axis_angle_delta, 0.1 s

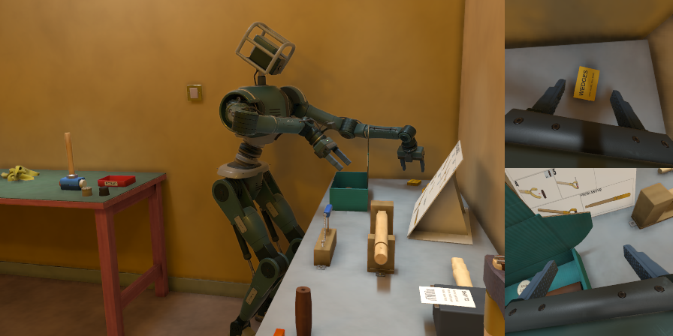R 484 -171 193, 73 8 -68, 12 -99 1, 110. L 609 398 82, 3 52 -85, 100 -4 1, 75. Base. Camera 1123 -1811 533, -53 83 -19, 85 53 -3

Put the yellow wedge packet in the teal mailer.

right position: 0.0 0.0 0.0
left position: 0.0 0.3 -0.7; gripper: 7.2
base: 0.0 0.0 0.0
